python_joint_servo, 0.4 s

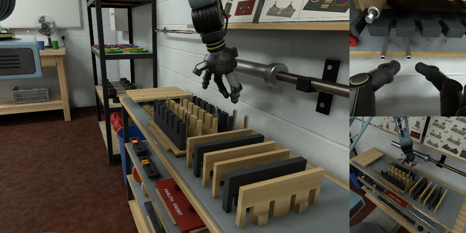R joints 20 40 13 115 -56 3 -39, 764 -108 164, 40 2 -92, 11 99 7, 28, tips 0 -27 176, 30 125 157, 0 25 178, -30 124 157. Torso joints 584. Camera 180 -798 389, 44 83 -33, 89 -46 1
arm.servo_j([0.342, 0.700, 0.219, 2.005, -0.985, 0.061, -0.682])
arm.gripper.move(0.028)
arm.move_thumb(0.000, -0.027, 0.176)
arm.move_index(0.030, 0.125, 0.157)
arm.move_middle(0.000, 0.025, 0.178)
arm.move_ring(-0.030, 0.124, 0.157)
torso.move(0.584)

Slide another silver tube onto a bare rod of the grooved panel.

arm.servo_j([0.193, 0.751, 0.050, 1.971, -0.962, -0.039, -0.646])
arm.move_index(0.030, 0.124, 0.157)
